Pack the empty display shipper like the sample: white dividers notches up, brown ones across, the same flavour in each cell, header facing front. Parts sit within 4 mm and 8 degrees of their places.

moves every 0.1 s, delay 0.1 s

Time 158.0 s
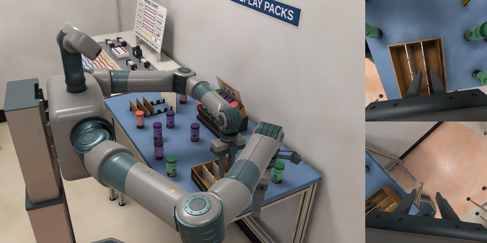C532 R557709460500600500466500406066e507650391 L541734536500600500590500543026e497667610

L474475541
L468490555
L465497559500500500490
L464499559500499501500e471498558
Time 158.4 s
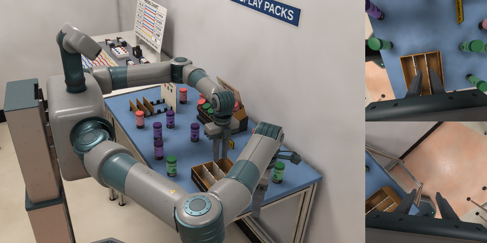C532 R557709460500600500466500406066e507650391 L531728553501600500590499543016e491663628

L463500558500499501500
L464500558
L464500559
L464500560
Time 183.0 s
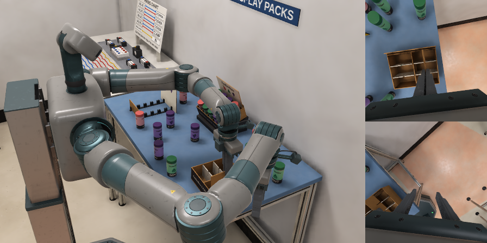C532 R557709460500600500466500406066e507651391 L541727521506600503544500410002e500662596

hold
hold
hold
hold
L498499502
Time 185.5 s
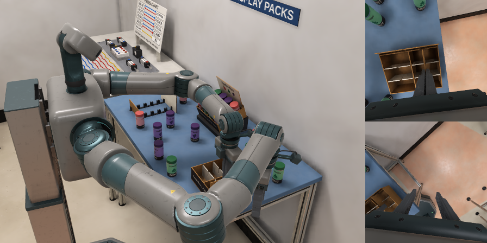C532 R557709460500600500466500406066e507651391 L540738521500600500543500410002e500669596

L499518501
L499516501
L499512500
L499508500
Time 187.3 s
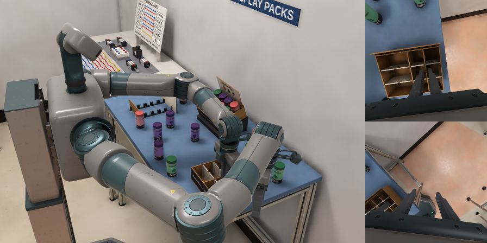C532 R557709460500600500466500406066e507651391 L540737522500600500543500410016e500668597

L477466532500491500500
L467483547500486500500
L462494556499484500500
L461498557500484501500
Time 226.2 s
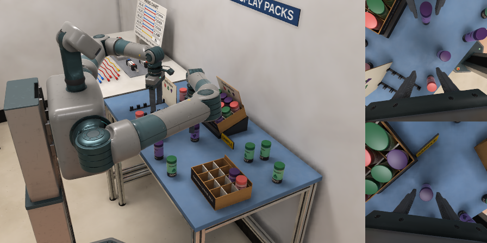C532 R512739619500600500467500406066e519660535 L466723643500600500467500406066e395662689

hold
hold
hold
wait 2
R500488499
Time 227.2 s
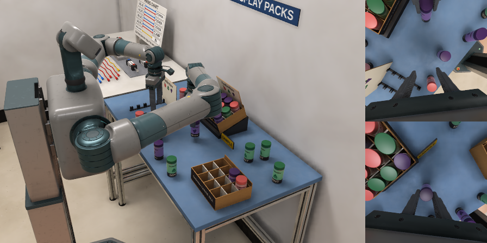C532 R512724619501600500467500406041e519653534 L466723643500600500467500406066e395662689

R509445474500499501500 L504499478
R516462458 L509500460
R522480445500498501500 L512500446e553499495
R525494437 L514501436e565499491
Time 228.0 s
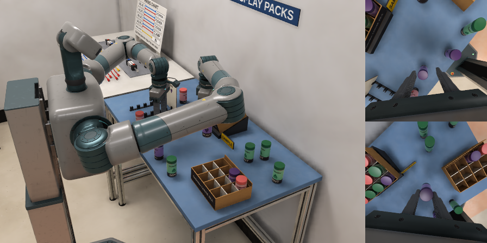C532 R526712585501600501470501405041e535642499 L474724609500600500467500406066e433661682

R525500435499498501500 L514501433
R525500435 L514501433
R525500436499498500500 L514500432
R524499438 L514501432
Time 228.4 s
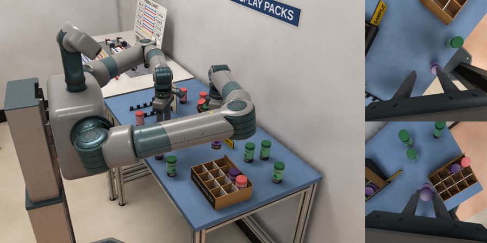C532 R536712559500600501472501404041e539643477 L480725582500600500467500406066e459661667

R522499443499498500500 L514501433e560500445
R516499455 L513501436
R511499469 L512500441
R505499484 L509500454
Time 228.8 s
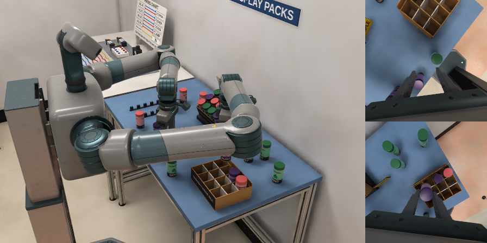C532 R542712544500600500474500404041e540644460 L485725560499600501467500406066e480661647

L505500469
L502500485
hold
L499499499
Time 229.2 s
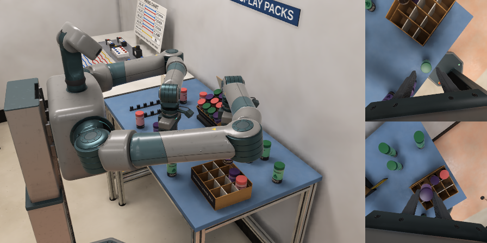C532 R543712544500600500474500404041e539644459 L486726555500600500467500406066e485661639

hold
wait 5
R498499501 L498500502
hold
hold
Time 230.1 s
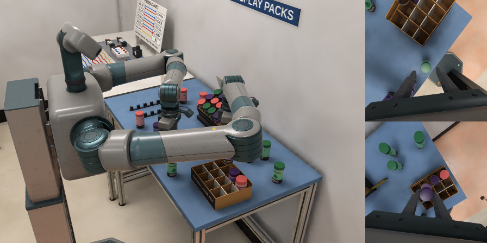C532 R542712544500600500473500404041e540644459 L486726555500600500467500406066e485662639

hold
hold
R500508501 L498506500
R500518501 L498514500500501500500
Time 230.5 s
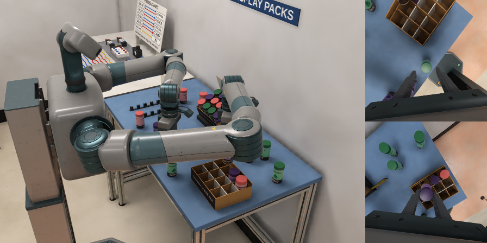C532 R542713544500600500473500404041e540645459 L486726555500600500467500406066e485662639

R500528501e502514501 L498525500
R500532501 L499531500
R500534500 L498529500
R499534500 L498520500
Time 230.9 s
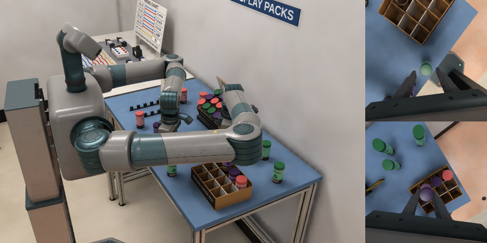C532 R543725544500600500473500404041e540650460 L485737555499600500466500406066e484670639

R499534499 L498510500
R499532500 L499504500
R498526499
R499517500
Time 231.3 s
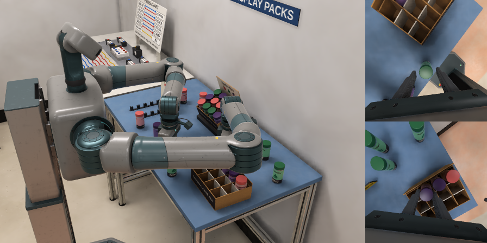C532 R543736544500600500473500404041e541657460 L485739555500600500466500406066e484672639

hold
hold
R499499500
R499499500501500500514 L499499500500500500467
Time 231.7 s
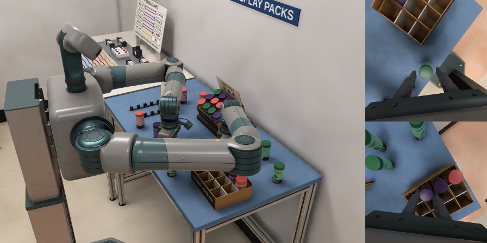C532 R543738544500600500473500404044e541658460 L485739555500600500466500406066e484672639

R499499500500500500508
hold
R498499500500500500500
hold
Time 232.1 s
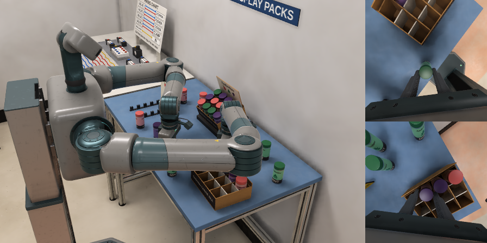C532 R543738544500600500474500404049e541658460 L485739555499600500466500406041e484672639

hold
R499499500 L499499500500500500490
hold
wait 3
R499490500 L499490499
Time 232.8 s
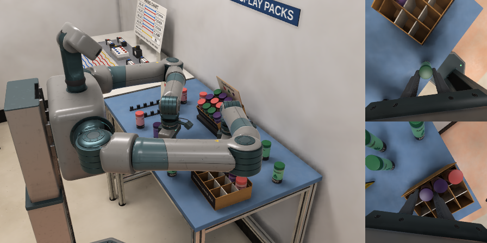C532 R543738544500600500473500404049e541658460 L485739555499600500466500406041e484672639

R499479500 L499479499
R502466500 L499461500
R507461500 L500448500
R526470501500501500500 L508441500e500456500
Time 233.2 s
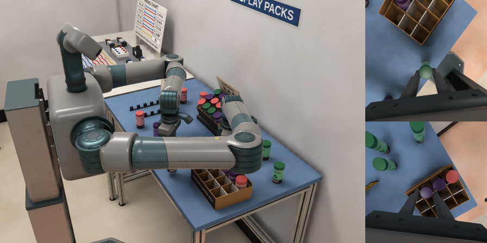C532 R545727544500600500474500404049e541653459 L486725555500600500466500406041e484664639

R546482501500502500517 L518445500500499500500e499458499
R561495501500503500500 L536461501500498500500
R567500501500503500500 L551479501500498500500
R569502501500503499500 L560492501500498500500
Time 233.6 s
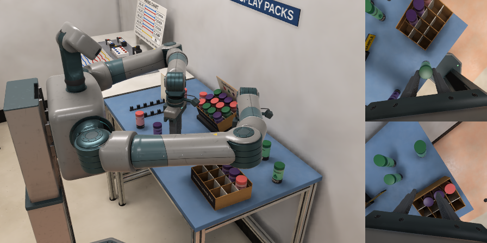C532 R563724545499600500471500404066e541652462 L496712555499600500468499405041e485653639

R568502501500503499500 L564498501500497499500
R565502500 L564500501
R560502500500502498500 L563501502501497498500
R547501500500502498500 L561500502
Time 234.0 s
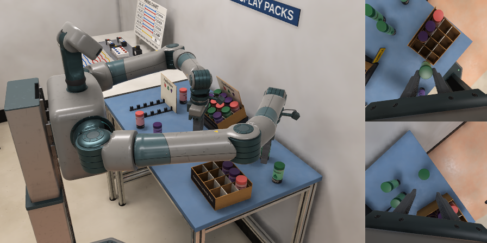C532 R588725545499600501468500405066e541655472 L522712556498600500471500404041e488654633

R532501500 L556500502500498498500
R516500500 L543500501500498499500
R506499500 L529500501
L515500500
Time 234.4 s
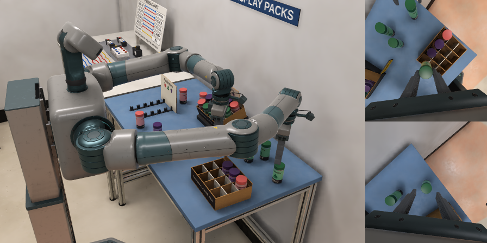C532 R595726545500600501467500406066e541656478 L536712556498600500473500404041e491654627

hold
hold
L499499500500500499500
hold
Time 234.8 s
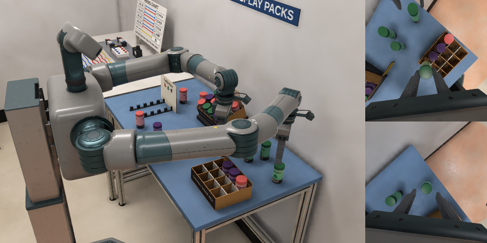C532 R595726545500600501467501406066e541656478 L537712556500600500473500404041e491654626

hold
hold
R499506500 L498508499
R500514499 L497518499
R500525499499500500500 L497528499
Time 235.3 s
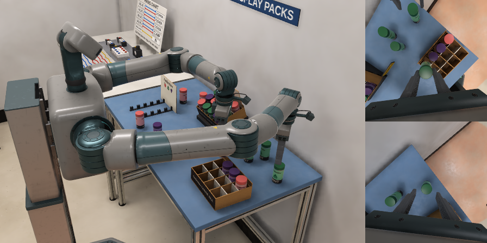C532 R595729545500600500467500406066e541657478 L537716555500600500473500404041e491656626

R500530499 L498532500
R499528500 L498534500
R499520500 L499534500
R498510500 L498534500
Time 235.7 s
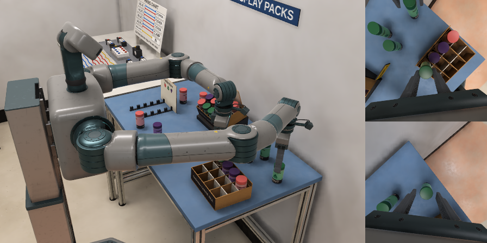C532 R596738545500600500467500406066e541662479 L537729555499600500473500404041e491663627

R498504500 L499533500
L498526500
L499517501
hold
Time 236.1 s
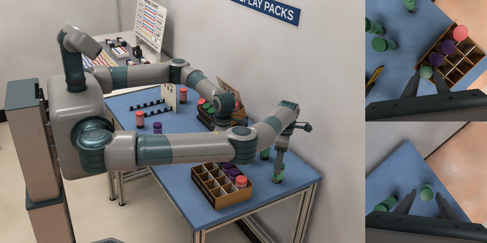C532 R595739545500600500467500406066e541663479 L537737555500600500473500404041e491669627

L499502500
hold
R499498500500500500467 L499500500500500500515
L499500500500500500508
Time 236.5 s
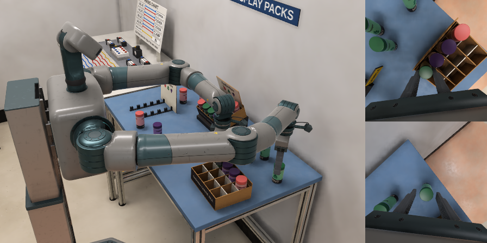C532 R595739545500600500467500406066e541663479 L537738555500600500473500404056e491669627

hold
hold
R498499500
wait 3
R498490500 L499489500
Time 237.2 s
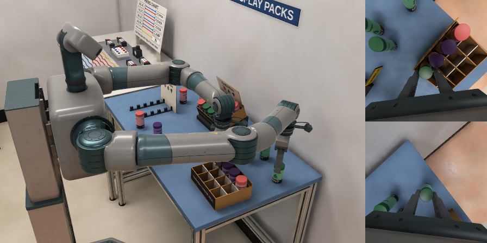C532 R595739545500600500467500406041e541663479 L537738555500600500473500404049e491669627

R498480500 L499479501
R499462500e499480504 L498466502
R497449499e499472504 L495462507499499500500
R492441497 L490467524499495501500
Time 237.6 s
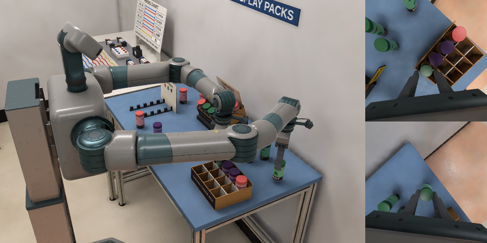C532 R595728545500600500467500406041e541657479 L537729556500600500473500404049e491664628

R484443493 L483478544499492501517
R469458485 L478488558499489501500
R456475478 L476494564499488502500e466497552
R447490472 L476496564499488502500
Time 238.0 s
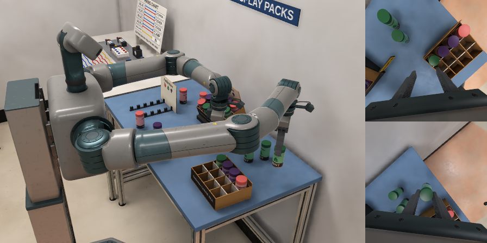C532 R587713540501600500467500406041e540647468 L531723574499600498485498401066e482661644

R444496470 L477496563500488502500
R442499469 L476496563500489502500
R442500470 L476496564500488502500
R442500470e492498460 L476497564499488502500
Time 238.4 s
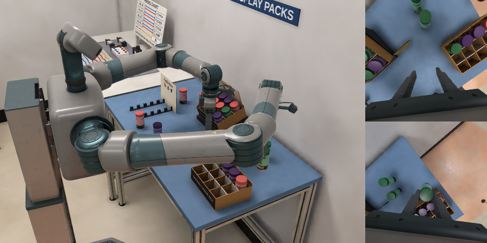C532 R570712531501600500467500406041e538646449 L524722593498600498497498400066e467661660

R443500471e491497463 L476497564499488502500
R445500472e490497465 L476497564500488502500
R450501474 L476496563500488502500
R462501479 L477496563500488502500
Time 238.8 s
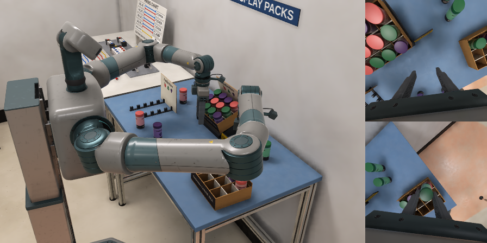C532 R551712521501600500467500406041e535645436 L516721616496600496512496401066e450661673

R474500486 L477496564500488502500e457498523
R486499493 L477497564500488503500e458497520
L477497564500488502500e461498517
L477497563500488502500e461500515
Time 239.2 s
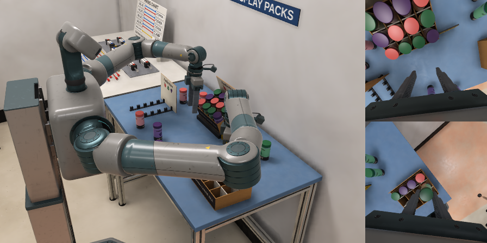C532 R542712516500600500467500406041e533644432 L507720641494600494529496404066e434660681

L478496564500488502500e466499512
R499499499 L485497564500488503500e475500508
L495499565501488503500e490499503
L511503562501487502500
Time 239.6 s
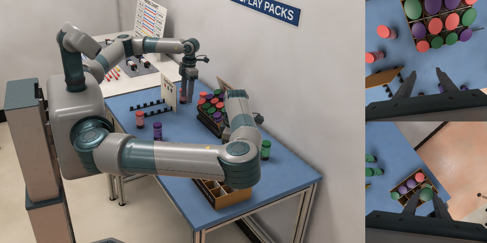C532 R542712516500600500467500406041e533645432 L502719664492599492543496410066e423660685

L524506559501487502500
L535508554501488502500
L540509550501489502500
L540508545502490502500
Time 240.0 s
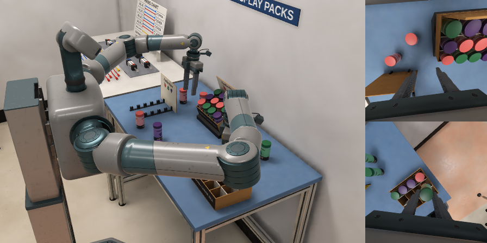C532 R542712517500600500467500406041e533645432 L512722685490599490556497417066e434661682

L538507540502491501500
L530505531502493501500
L522503523502494500500
L513501513
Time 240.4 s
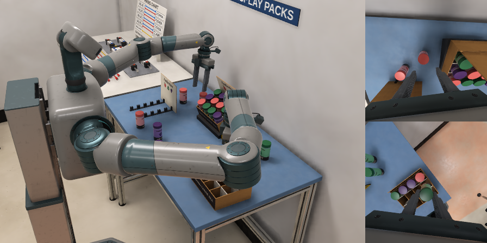C532 R542712517500600500467500406041e533645432 L523724697489599489564498423066e451661673

hold
L502499500502500500500
hold
hold
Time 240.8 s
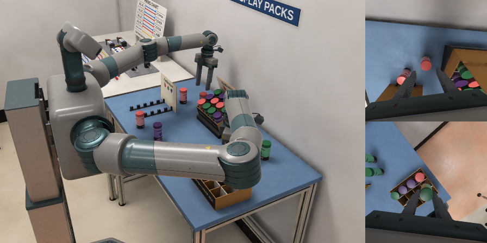C532 R542712516500600500467500406041e533645432 L525725699489599490565500424066e453660671

hold
hold
hold
hold
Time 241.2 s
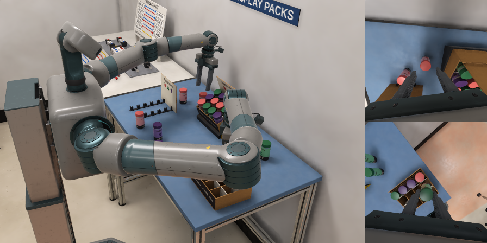C532 R542712516500600500467500406041e533645432 L525725699489599491565500424066e453660671

hold
hold
R499499498 L499498498
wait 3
R500508499 L499506499
R500518499500501500500 L499514499
R500528499 L499525499
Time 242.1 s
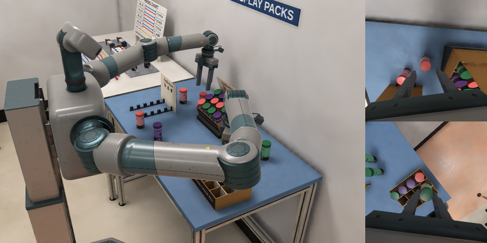C532 R542714516500600500467500406041e534646432 L525726699489599491565500424066e454661671

R500533500 L499530499
R500534499501500500500 L499528498
R499534499 L499520499
R499534499 L498510498
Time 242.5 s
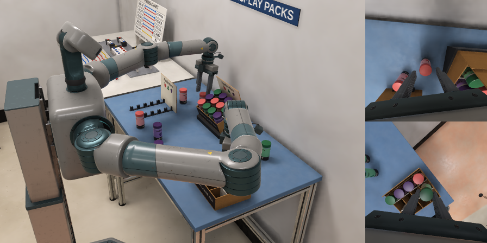C532 R543727516500600500466500406041e534653432 L525737699489599490565500424066e454666671

R499533499
R499526499e502512505
R499517499
hold
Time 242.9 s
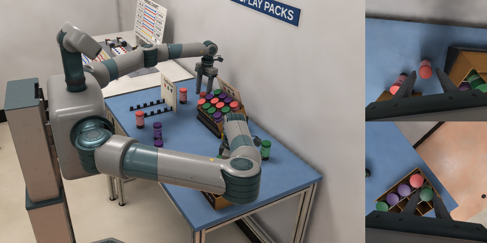C532 R542737516500600500466500406041e535658432 L525738699489599491565500424066e453667671

R499502499 L499498499
hold
R500500499500500500515 L499499499500500500467
R499500499500500500508 L499499499
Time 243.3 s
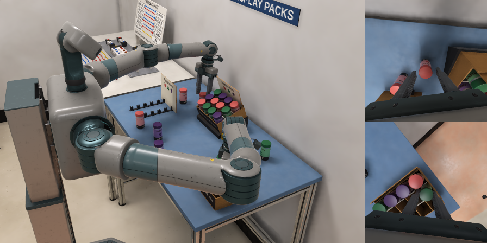C532 R542738516500600500466500406041e535658432 L525738699489599491565500424066e454667671

hold
R499499500
hold
hold
hold
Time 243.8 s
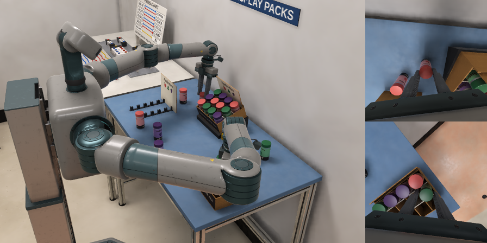C532 R542738516500600500466500406049e535658432 L525738699489599491565500424041e454667671

R499491499 L499489499
R499482499 L499477499
R499470499 L499458499
R498465495 L497445497
R495467480 L491439490500502500500
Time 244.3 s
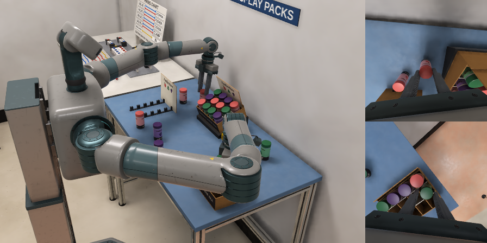C532 R542731516500600500466500406049e534654431 L525729699489599491565500424041e453661671

R491475463500500500517 L483444481500504500500
R489486450 L473461470500507500500
R487493446e475499452 L465478461500509500500
R487498443e471501451 L459492455500510500500
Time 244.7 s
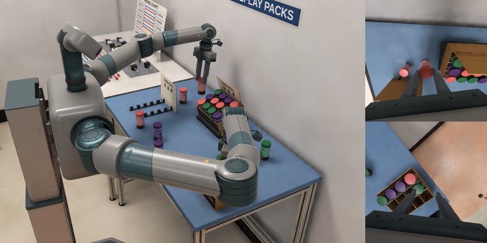C532 R539723501500600501466501406066e527652417 L518711691489599493559501419041e442655678

R486499441 L456498451499511500500e455502519
R486500438 L459500447499512500500
R485500437 L464500442498513500500
R486500439 L476500437498513500500
